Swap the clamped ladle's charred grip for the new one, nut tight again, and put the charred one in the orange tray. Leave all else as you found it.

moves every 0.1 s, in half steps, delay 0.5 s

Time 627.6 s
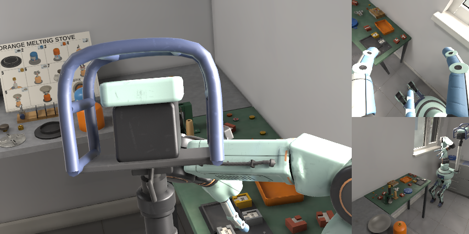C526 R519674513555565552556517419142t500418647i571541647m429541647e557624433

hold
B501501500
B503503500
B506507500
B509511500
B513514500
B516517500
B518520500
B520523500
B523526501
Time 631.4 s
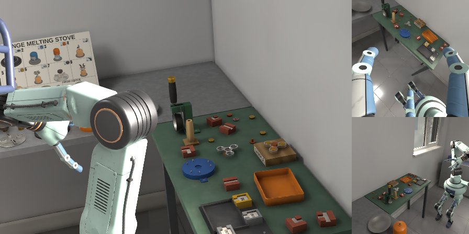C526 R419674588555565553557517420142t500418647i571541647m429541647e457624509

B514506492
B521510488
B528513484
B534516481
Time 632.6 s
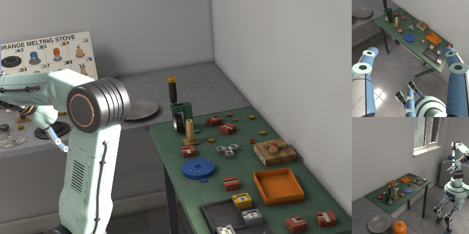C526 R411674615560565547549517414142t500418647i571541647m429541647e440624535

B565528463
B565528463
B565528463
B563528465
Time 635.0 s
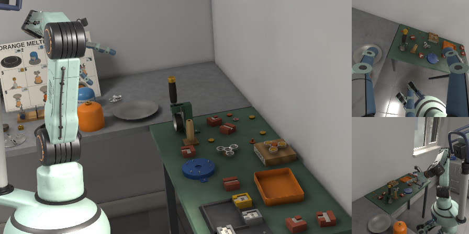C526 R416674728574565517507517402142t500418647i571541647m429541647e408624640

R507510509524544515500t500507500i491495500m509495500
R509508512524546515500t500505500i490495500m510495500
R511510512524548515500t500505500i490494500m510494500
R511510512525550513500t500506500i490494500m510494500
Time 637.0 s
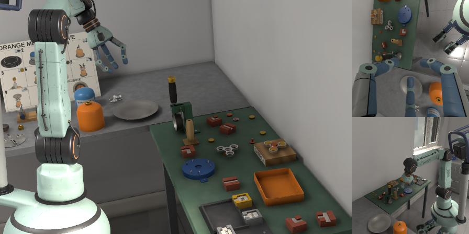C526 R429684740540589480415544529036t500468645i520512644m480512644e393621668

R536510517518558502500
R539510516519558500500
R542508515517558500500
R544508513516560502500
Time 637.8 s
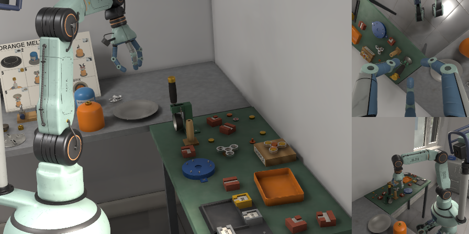C526 R442688748520596481467525591052t500466647i529517647m471517647e396624679

R555506507516560502500
R557504505515562501500
R558504503512560502500
R556506503511558504500
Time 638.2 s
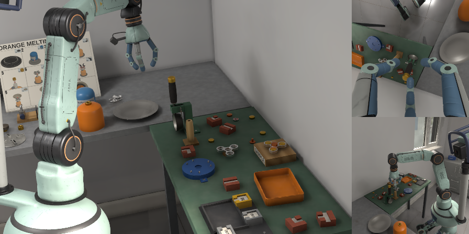C526 R452690751510598485511514598052t500466647i529517647m471517647e401626685

R542508502509544503500
R527512501508528501500
R513512500504512499500
R502508501
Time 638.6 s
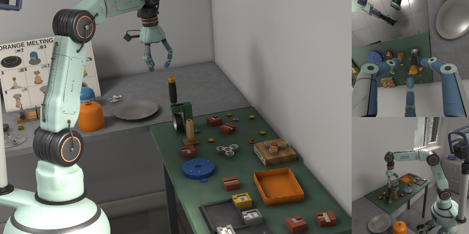C526 R466691753503600494560503580052t500466647i529517647m471517647e409630690

R500504500500500500500
hold
hold
R499512502t500502500i496498499m504498499
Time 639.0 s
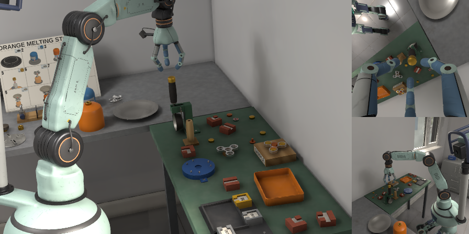C526 R474693753500600500580500560052t500466647i529517647m471517647e413632691

R499524502t500509498i488493496m512493496
R501540503t500503500i495497499m505497499
R502550505t500511496i487493495m513493495
R502544505t500498501i504502502m496502502
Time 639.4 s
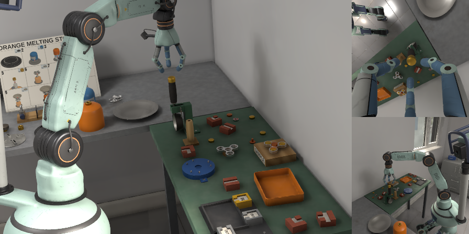C526 R474694754500600500581500559052t500466647i529517647m471517647e413632691

R499528502t500498501i505503502m495503502
R498514499m492505503
Rm496502501
hold
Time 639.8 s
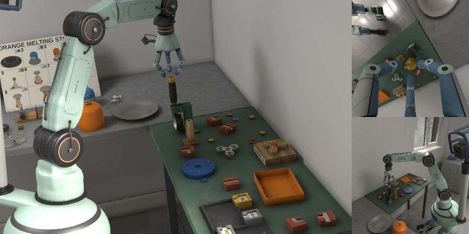C526 R474701754500600500581500559037t500471646i522513645m478513645e413632692

Rt500505500i495497500m505497500
Rt500511500i490494500m510494500
Rt500511500i490494500m510494500
Rt500511500i490494500m510494500
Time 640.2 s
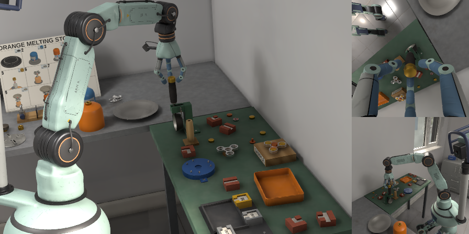C526 R474706754500600500581500559042t500471646i525514646m475515646e414633692

Rt500503498i495497497m506497497
Rt500508495i488493493m514492492
Rt500512492i484491488m519489487
Ri485491490m518490489
Rt500511494i485492491
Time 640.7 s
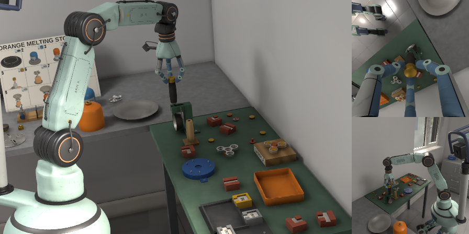C526 R474706754500600500581500559027t500479646i518510647m480511647e414633692

hold
hold
R500496500500484500500t500512494i484491491m518490489
R500496500500468500500
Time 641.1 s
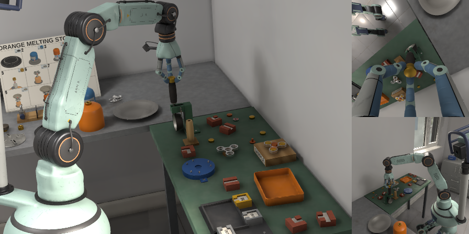C526 R474706754500600500581500559022t500482645i516509645m482510646e414633692

R500496500500464500500
R500494500500464500500
R500494500500462500500
R500494500500462500500t500514494i483491490m520490489
R500492500500464500500t500516492i480489487m522488486
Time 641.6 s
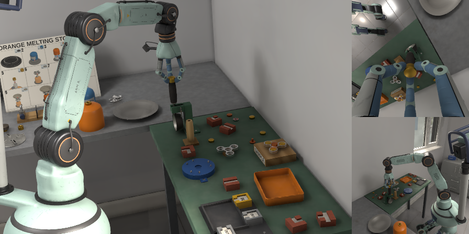C526 R474706754500600500578500563022t500481645i516509645m482510646e414633692

R500492500500460500500t500518490i477488485m525487484
R500492500500440500500t500519489i476487484m526486483
R499492502500418500500
R499492502500408500500
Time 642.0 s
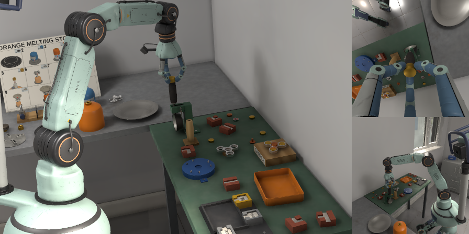C526 R474706754500600500558500582022t500481645i516508645m482509646e414633692

R499492502501404498500
R499494502501404498500
R499494502500406500500
R499492502500406500500
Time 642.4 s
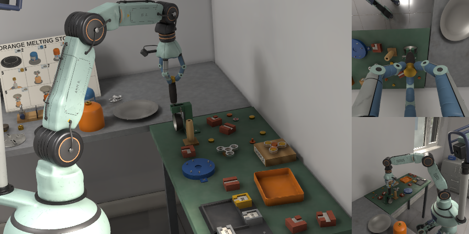C526 R474706754499600500525500597021t500481645i516508645m483509646e414633692

R499492502500406500500
R499494502500404500500t500520489m524486484
R499494502500406500500
R499494504500406500500
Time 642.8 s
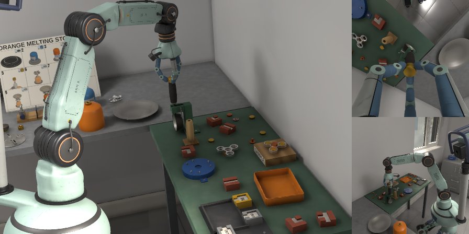C526 R474706754500600500456500590021t500481645i516508645m483509645e414633692

R499494504500404500500
R497494503500406500500
R497494503502410501500i475489484m523484484
R497494503502444501500
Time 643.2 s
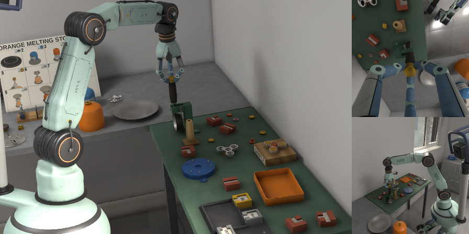C526 R474706754500600500408500539021t500481645i516508645m484509645e414633692

R497494503500480500500
hold
hold
R497496503t500510495i486494493m512492493
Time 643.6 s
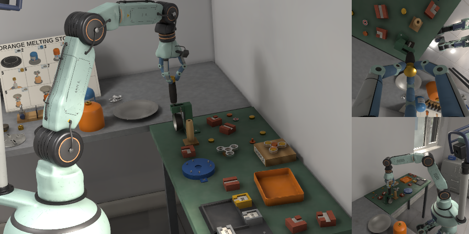C526 R475706754500600500405500469021t500481645i517508645m484510645e414633692

R497498503500504500500t500499500i499500500m501500500
R497498503500522500500t500498500i502501500m498501500
R497498503502546501500t500496500i503502500m496502500
R497500501502576501500t500497500
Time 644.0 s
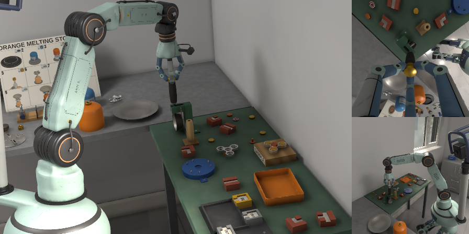C526 R475706754500600500416500446021t500481645i516508645m484509645e414633692

R500502500500600500500
R500502500500610500500
R500500500499610502500t500499500i502502500m498501500
R500500500499612502500t500498501
R500500500500610500500i502502501m498501501
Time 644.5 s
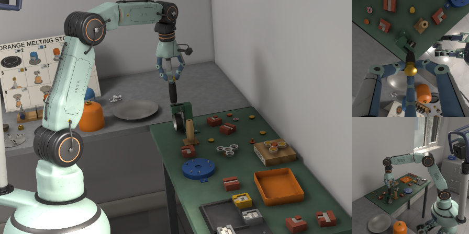C526 R474705755500600501405500468028t500478645i520509646m481511646e414632692

R500500500500612500500t500498501i502502501
R500500500500612500500
R500500500500610500500t500499500m499500500
R500500500500610500500t500499500
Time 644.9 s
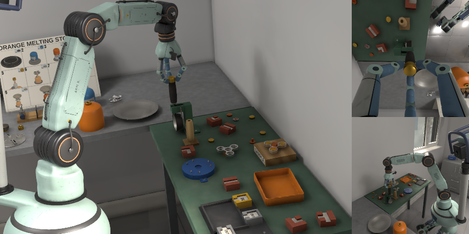C526 R474706754500600500407500538031t500476645i521510646m479512646e414633692

R500500500500610500500
R500500500500612500500
R500500500500610500500
R500500500500610500500
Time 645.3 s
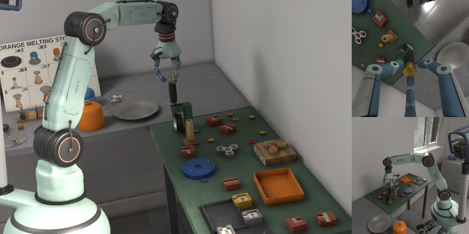C526 R474706754500600500466500594036t500474646i523513647m477513647e414633692

R500500500500612500500
R500500500500610500500
R500500500500612500500
R500500500501610498500
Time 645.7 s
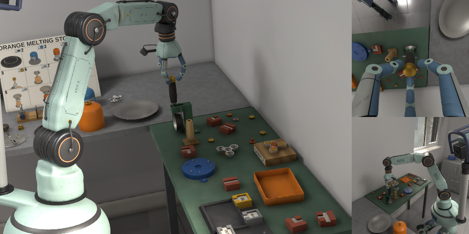C526 R474706754500600500548500588037t500473646i523513647m477513646e414633692

R500500500501612498500
R500500500500612500500
R500500500502610501500
R500500500500610500500
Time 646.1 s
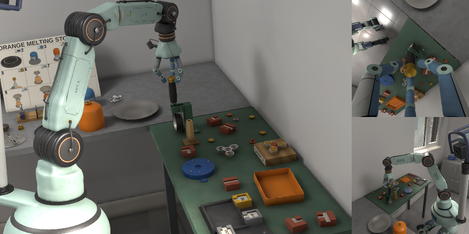C526 R474706754500600500599500514037t500473646i523513647m477513646e414633693

R498500499500610500500
R500500500500610500500
R500500500500610500500
R500500500500606500500t500506500i494497500m505498500
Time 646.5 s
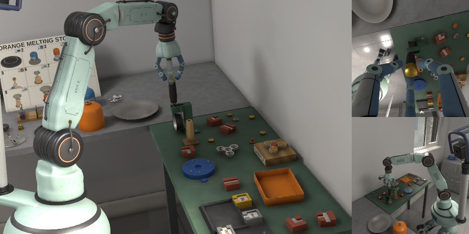C526 R474706754500600500583500444037t500473646i523513647m477513646e414633693

R500500500500584500500t500512500i489494500m510495500
R500500500500560500500t500512500m510494500
R500500500500532500500t500501499i496498498m503498498
Rt500506495i486493491m509495493
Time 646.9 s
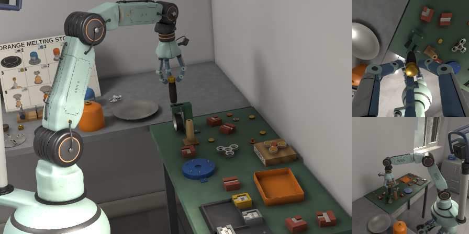C526 R474706754500600500513500401037t500473646i523513647m477513646e414633692

Rt500514490i477488484m518489487
R500500500500498500500t500512493i481491488m514492491
R500494500500484500500t500513493i480490488m515492491
R499490502500466500500t500511495i483491490m514493492
